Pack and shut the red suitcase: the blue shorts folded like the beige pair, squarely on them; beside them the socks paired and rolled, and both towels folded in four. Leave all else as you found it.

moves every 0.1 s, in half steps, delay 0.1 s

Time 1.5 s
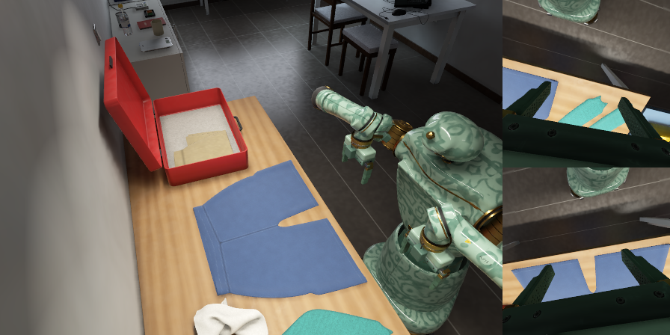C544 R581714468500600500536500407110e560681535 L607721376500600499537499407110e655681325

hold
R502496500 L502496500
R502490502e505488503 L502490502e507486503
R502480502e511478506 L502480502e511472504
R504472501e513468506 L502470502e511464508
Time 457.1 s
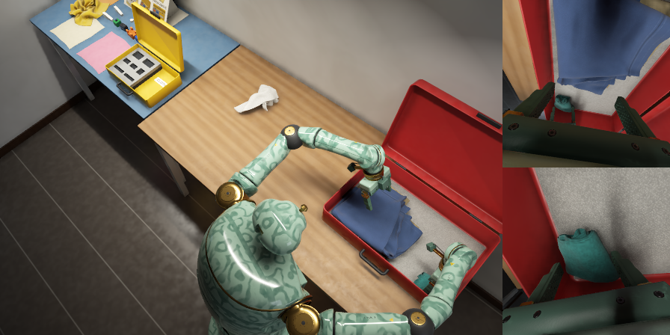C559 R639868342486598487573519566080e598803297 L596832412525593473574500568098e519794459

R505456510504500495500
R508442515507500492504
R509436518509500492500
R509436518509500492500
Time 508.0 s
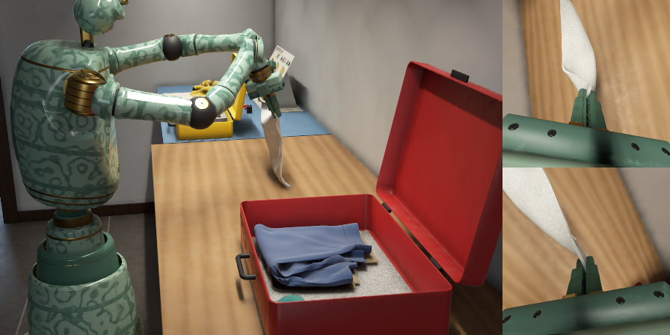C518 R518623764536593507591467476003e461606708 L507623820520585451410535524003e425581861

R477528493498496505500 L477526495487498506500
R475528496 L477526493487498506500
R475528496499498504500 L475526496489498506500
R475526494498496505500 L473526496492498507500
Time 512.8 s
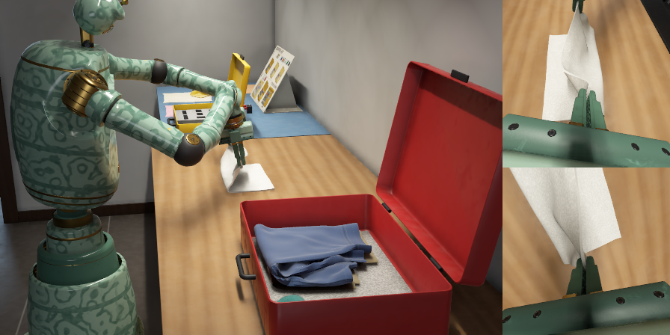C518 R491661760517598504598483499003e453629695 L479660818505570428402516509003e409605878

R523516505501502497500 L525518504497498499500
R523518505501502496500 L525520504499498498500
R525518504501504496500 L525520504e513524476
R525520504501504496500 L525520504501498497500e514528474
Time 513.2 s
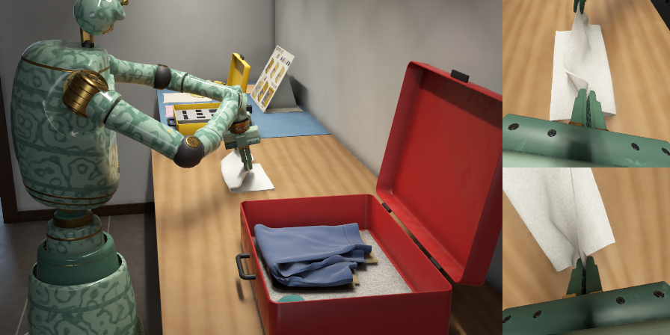C518 R496665762519598504598481497003e452631698 L485664819506569428402517508003e412609874

R525520504503502497500 L523522507e514526474
R523522505503502497500 L525522506501500497500e516522473
R523522505502504495500 L525522504501500497500e517518471
R525520504501504496500 L525520504
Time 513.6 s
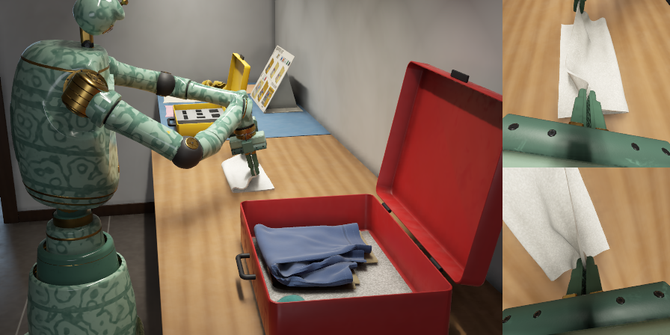C518 R502670763521598504598479494003e451632700 L491669820507569428402518508003e416615868

R525518504501504496500 L523520505501498497500
R518518504 L520520504
R514516504501500496500 L518518502501498497500e514516472
R512516504e509488495 L516516503501500496500e512518473
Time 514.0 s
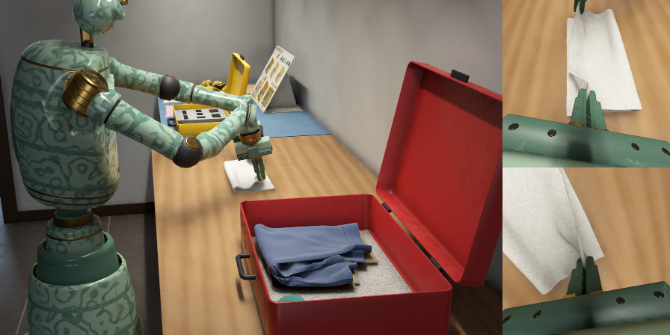C518 R507674764524597504597477492003e451632703 L495674821508569428402520508003e420617861

R511516502501500497500e517474488 L513516502e512512473
R510508499e513478489 Le507506483
L502502499
hold
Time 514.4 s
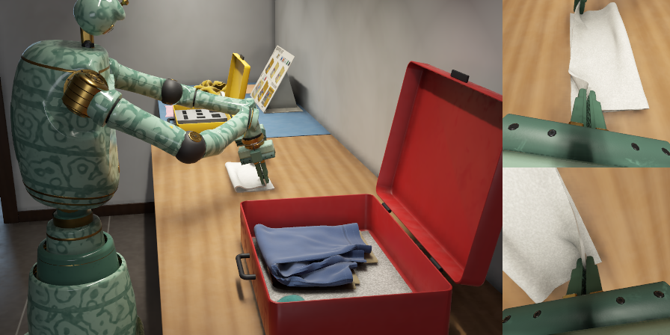C518 R509677764525597505597475492003e453629702 L498677822509569428403521508003e423620856

hold
hold
R500500500502502499515 L501498502501498497514
R500498500501504497500 L501498502503498497516
R502498499501506497500 L503498501503500497500
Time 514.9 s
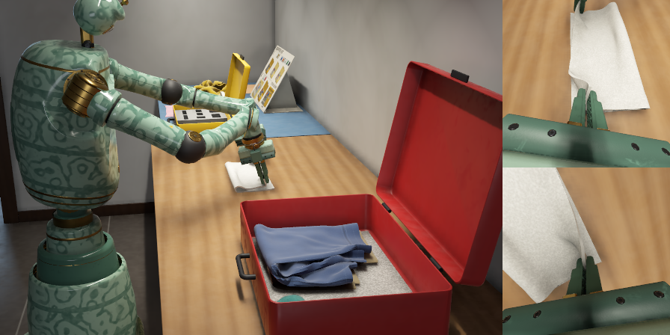C518 R509677764525597505596475491014e453629702 L498677822510569429403522508017e422620856

R503498501502506499510 L503498501503500497509
R503498501502504499500 L503496501505498496500
R503496501501504497500 L503496503505498496500
R511498501501504497500 L506496511504500492500
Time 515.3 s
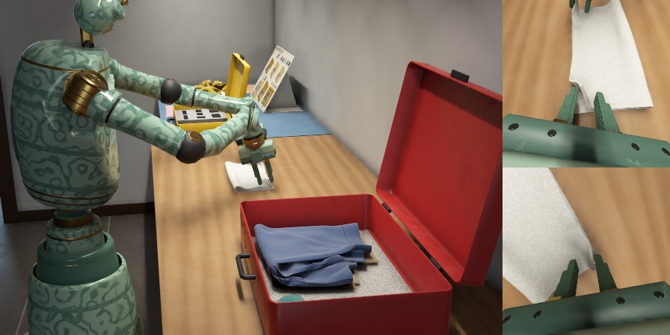C518 R510677764526596505596474487028e453629702 L498676822512571431403524508028e421620858

R519498500502504495500 L512498517505500490500
R523498498 L514498523507498489500
R523498500502502495500e508484504 L516496522507498489500
R522498501502502495500e515472499 L514496521507498489500
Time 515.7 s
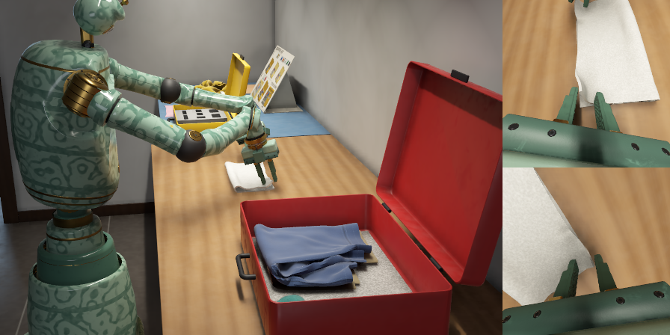C518 R513676764529596506595472484028e454628703 L501676826517573434405530508028e421619859

R522498501502504495500e518462496 L514498521507498489500
R521498499e520456497 L514498521507498489500
R521494495501504497505e520454495 L514492523505498490509
R507474489501504497500e515462482 L507470521497498492500
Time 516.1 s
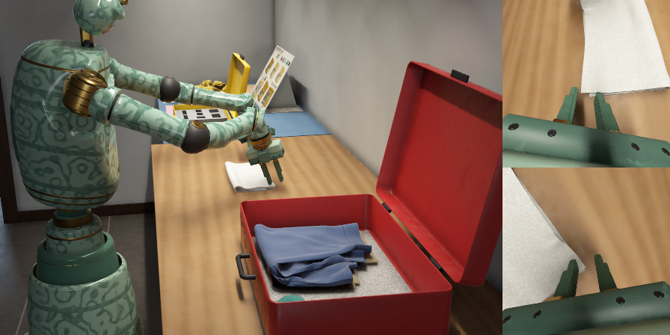C518 R518676765532594506593469482028e457621703 L504676830524575438407537509028e420619860

R490452482503506501506 L500448517490496495518
R480440479503506503500 L494434515486496496500
R480440479501506504505 L495434516486498496509
R483442481501506504500 L498434518484498497500
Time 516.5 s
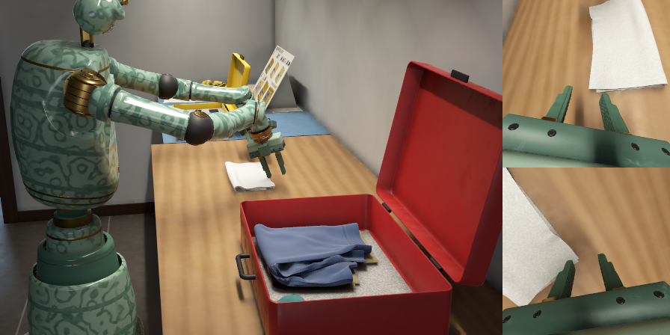C518 R518668762533594507593470478039e460614697 L505666834528570435409541505046e418616865

R483446481501506504500 L497438516482496498507
R481458481499502504500 L501444508479492501500
R482470485 L504454501476488504507
R485478486499498503500 L509460497473486507500
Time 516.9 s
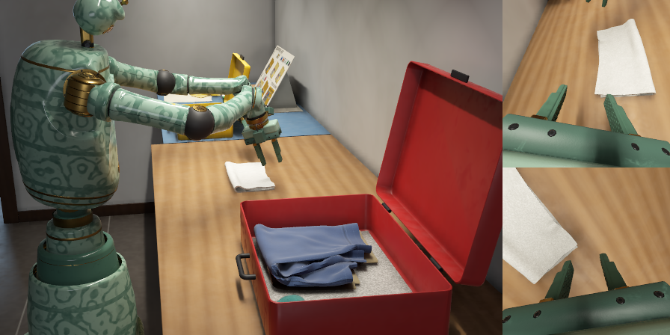C518 R514657758530595506593472474044e461609691 L504653837532561427409542496062e415614869

R487478486497498503505 L510460499473486507507e497514497
R486478484497498503500 L510458499472484505500e495518498
R484478484499498503497 L510460499472484505507e493518498
R484478484499498503500 L510458499472486505500e494516496
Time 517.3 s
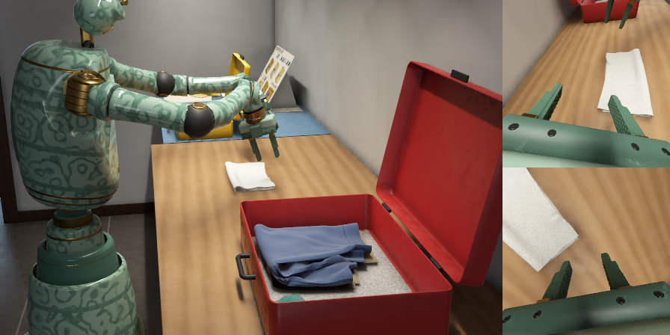C518 R511653754529596505593473476049e461606688 L507645837538547420409535478076e414616869

R484480484499498503500 L508460499472486505507e494520496
R485480486499498503500 L511458501472484505500e493518498
R484478484499498503500 L509460501473484507507e491518499
R484478484499498503500 L509458501475486507500e492516501
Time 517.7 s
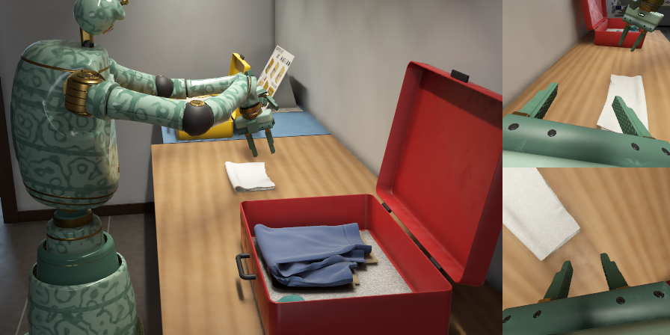C518 R508648751527596505594475478046e461603684 L509636837545532417411525461090e413619868

R484480484499498503505 L511458501474486505507e490514501
R485480486499498503500 L511460501472484505500e489516499
R485478486499496503500 L510460503472484505506e490520497
R484478484 L510458503472486505500
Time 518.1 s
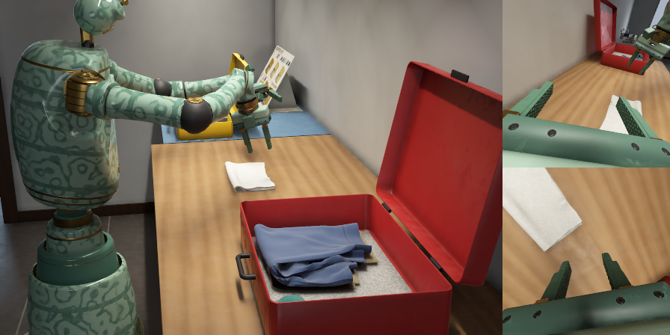C518 R505644748526597505595476479051e460601680 L512628837554518418416512448104e411623868

R487480486499498503500 L510462503474486505500
R490488491 L504476501484490503500
R495496498 L500490500
R498498501500500500503
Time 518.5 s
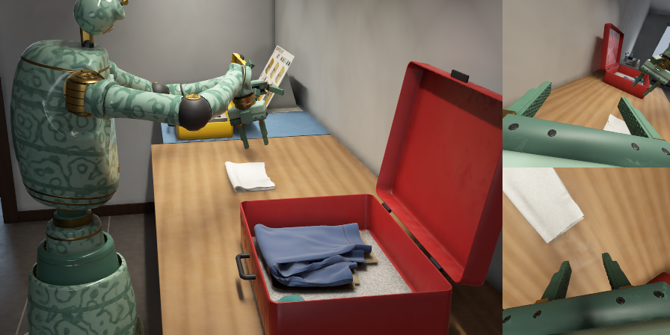C518 R502640745524597505595477481051e460598677 L514621837561507421421500439110e409626869

R500500500
R500500500500500500495
hold
hold
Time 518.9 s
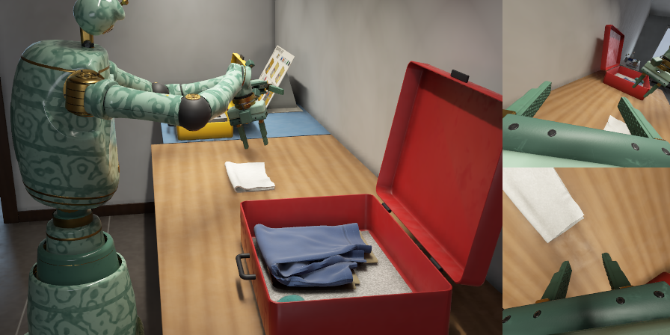C518 R502640745524597505596477481050e460598677 L514620838561507421421500439110e409625869

hold
hold
hold
R500498500
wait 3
R498510505504514505500
R496522512507526508503
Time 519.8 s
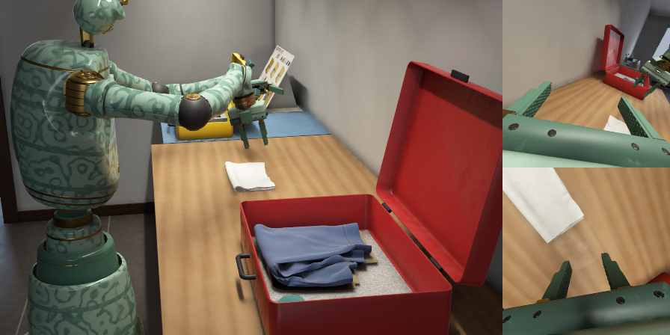C518 R502640745524597505595477480050e460598677 L514620837561507421421500439110e409625869

R497528516508530510500
R497526516508530510496
R495526516509532507500
R494526515509532507500
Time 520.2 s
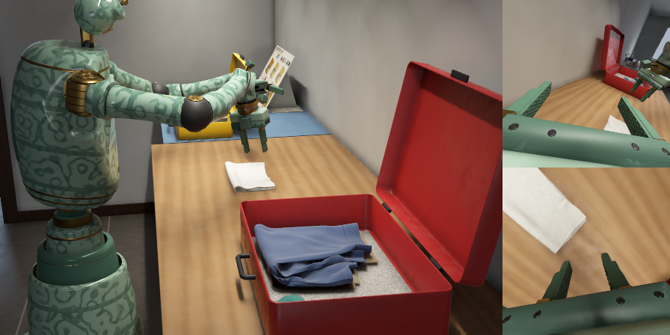C518 R502646749517598506590487458049e460600680 L514620838561507421421500439110e409625869

R495526516509530507500
R497526516510530509500
R497526516510530509500
R497526516507530508503
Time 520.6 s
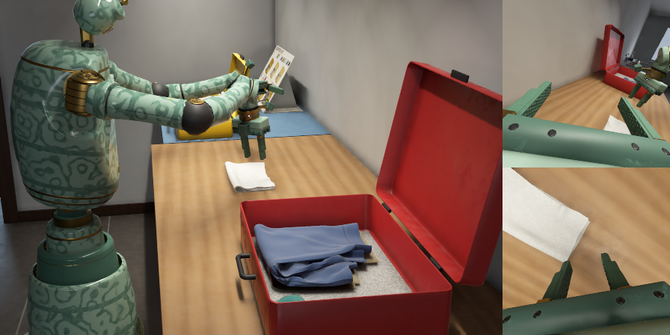C518 R501652752512599509578496438049e461603683 L514620838561507421421500439110e409625869

R495530516505530509500
R494532515505530509495
R494532515503530509500
R496532514503530509500
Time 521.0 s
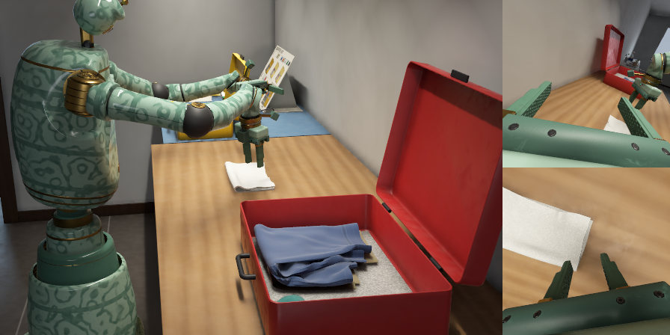C518 R500659756507599511562504421047e461606686 L514620838561507421421500439110e409625869

R495534516504530511500
R495534516504530511500
R495532516503532509500
R495532516503530509503
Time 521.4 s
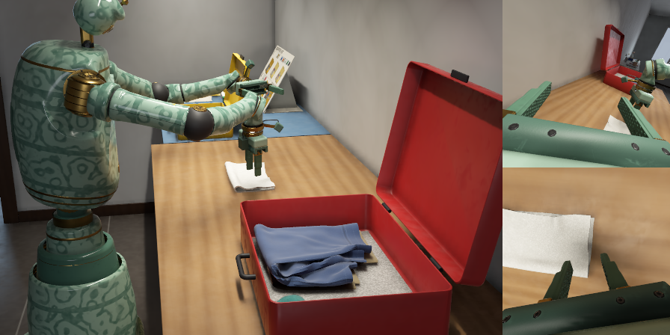C518 R500666759501599512542511410047e461609691 L514620838561507421421500439110e409625869

R494534515503530509500
R496530514503528509495
R497518510502518506500
hold
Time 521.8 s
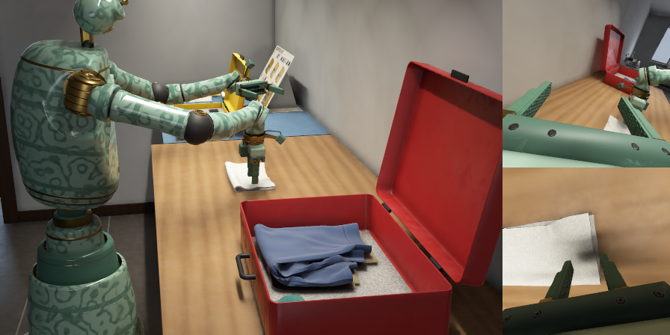C518 R499673763496599515521515403045e460613695 L514620838561507421421500439110e409625869

hold
hold
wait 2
R499508498
R501518496
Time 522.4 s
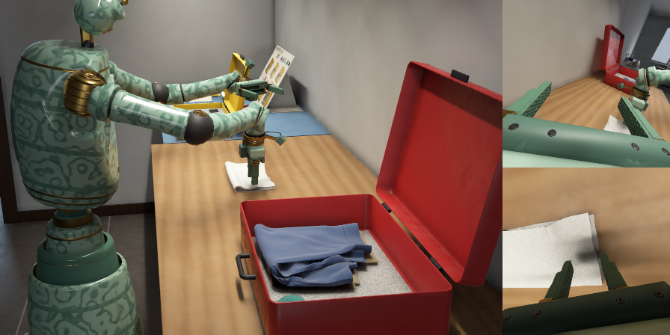C518 R499674763496599515520515403045e460613695 L514620838561507421421500439110e409625869

R501524496
R499522496
R499516496
R499512498
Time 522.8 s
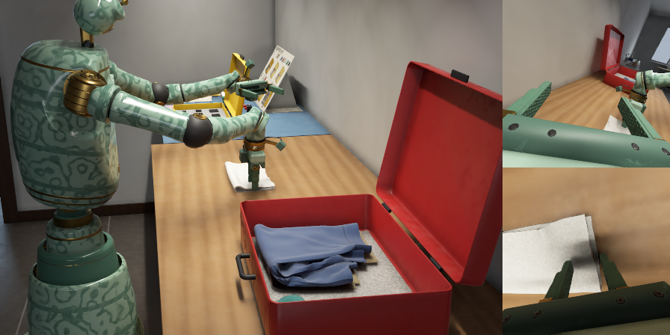C518 R499678762496599515520515403045e459616695 L514620838561507421421500439110e409625869

R498510501
R498510501
R498506501
hold
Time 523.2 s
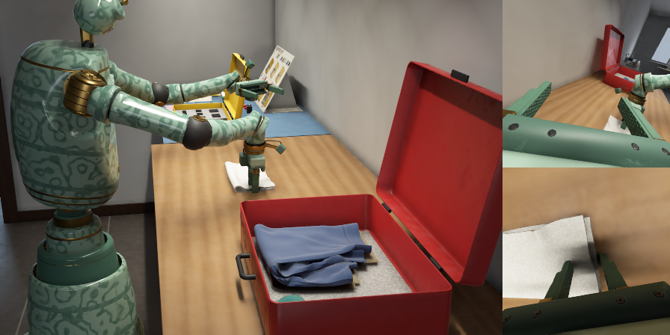C518 R499681762496599515520515403045e459617695 L514620838561507421421500439110e409625869

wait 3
R498504501
R498506501502500499496
hold
R499504503501500502496
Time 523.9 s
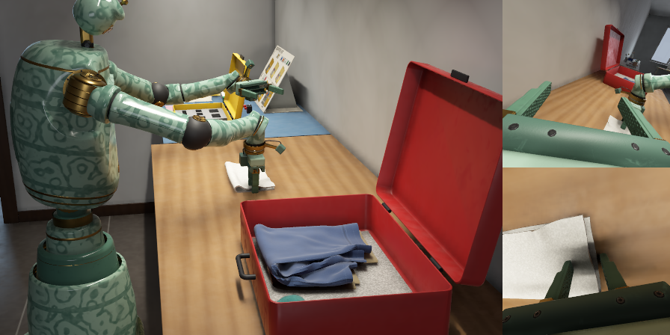C518 R499681762497599515520515403041e459617695 L513620837561507421421500439110e409625869

R498504505
R498504507500500500495
R498504507
R498504505500500500495
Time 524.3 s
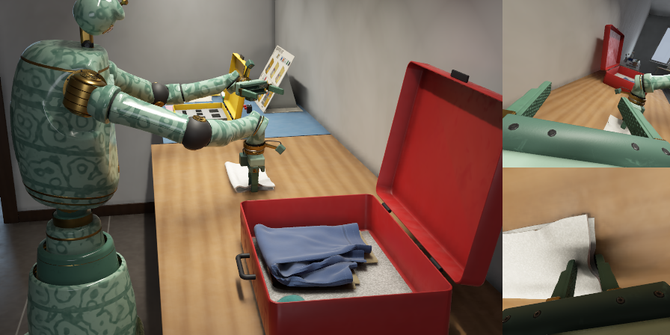C518 R499681763497599515519515403032e459617696 L514620837561507421421500439110e409625869

R498504505
R498504505500500500496
hold
R499504503500500500496
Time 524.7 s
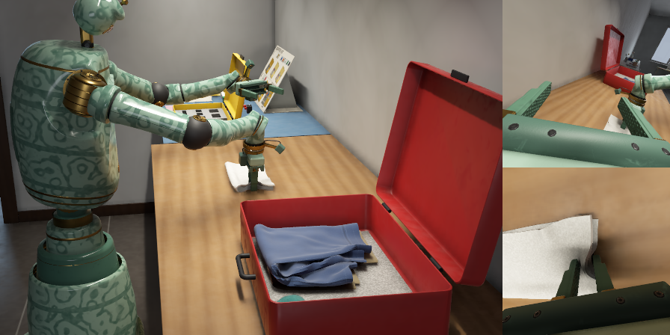C518 R499681764497599515519515403023e459617697 L513620838561507421421500439110e409625869

R498504505
R497504503500500500495
R497504503
R499504503498500501495
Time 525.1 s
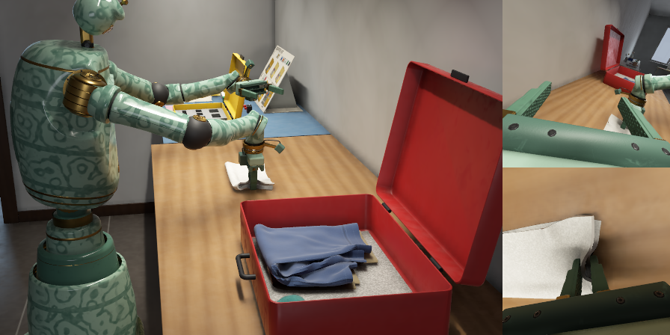C518 R499681765497599516519516403014e459617697 L513620838561507421421500439110e409625869

R498504505
R498506505500500500497
hold
R499504503500500500495
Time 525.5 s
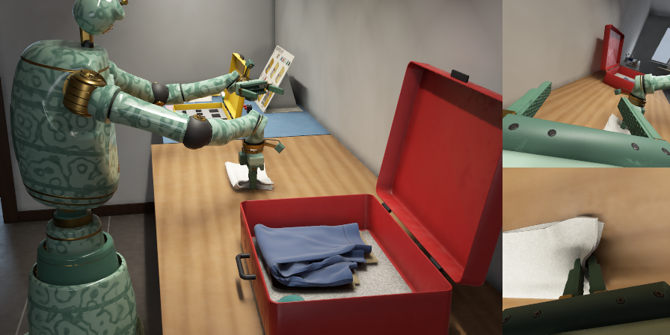C518 R498681765497599515519516403010e459617698 L513620837561507421421500439110e409625869

R498506505498500501495
R498506505
hold
hold
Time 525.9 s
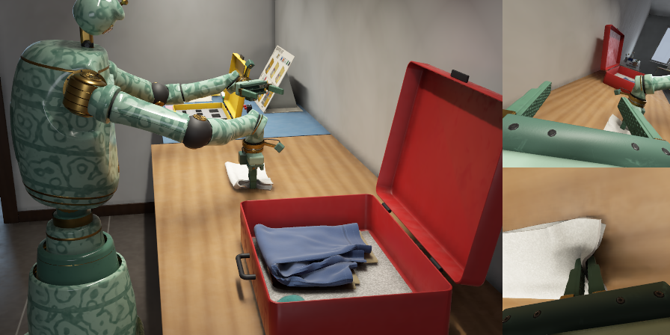C518 R498681766497599515519515403007e459617699 L513620837561507421421500439110e409625869

hold
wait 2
R496488508 L493494505497498497500
R494468515 L487490506496496495500
R495458516 L484486508496494495500
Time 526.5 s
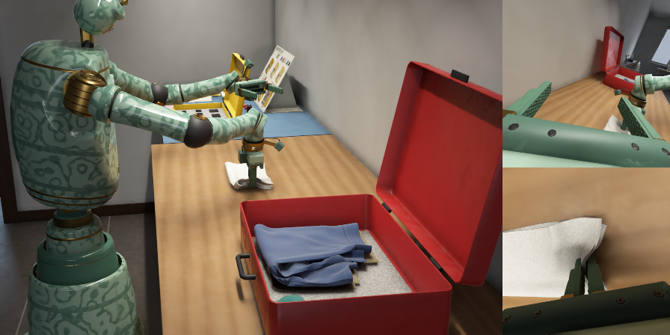C518 R498679767497599515519515403007e459617699 L513620838562505422422500438110e408626869

R497454516e508470506 L481484507496494495500
R496454514 L482486508496496495500
R497452516 L482486508496496495500
R497454516 L484488508496496495500
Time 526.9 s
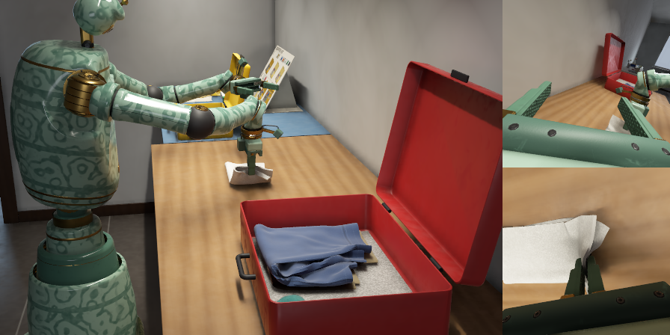C518 R497669771497599515519515403007e461611701 L509617840565501424424501435110e403629872

R497454516 L484488508496494495500
R497454516 L484486508496494495500
R496454514 L482486508496496495500
R495450510501500496500 L482484508496496495500
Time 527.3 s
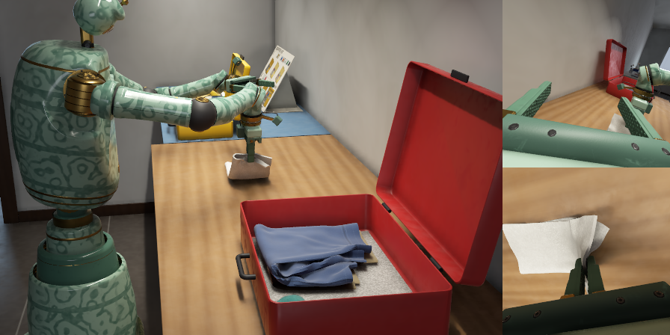C518 R497659774497599515519515403007e462606703 L506614841568496427427502432110e398631874

R496446506500500494500 L481486507496494495500
R496442501497500492500 L482486508496494495500
R496440501497500492500 L482486508496496495500
R497442503499500492500 L482486508496496495500
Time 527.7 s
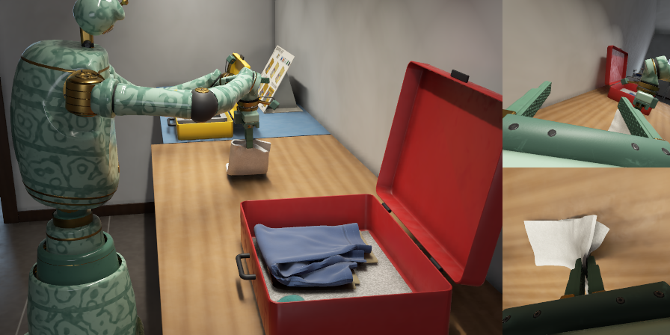C518 R496648775502599514520513403007e463599703 L502611843571492430430503429110e394632876

R497442503499502492500 L482484508494494496500
R497442503497502492500 L482486508496494495500
R497442503497500492500 L482486508495494493500
R497442503497500492500 L484486508495496493500
